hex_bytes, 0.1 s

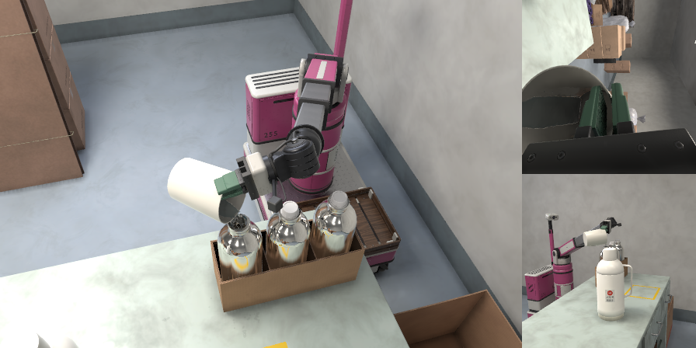R -81 757 643, -93 22 -28, -19 -97 -13, 11. Camera 1997, 0 74 67, 100 0 0

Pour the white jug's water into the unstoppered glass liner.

8077FF7FE7EF7FD7F5FFF
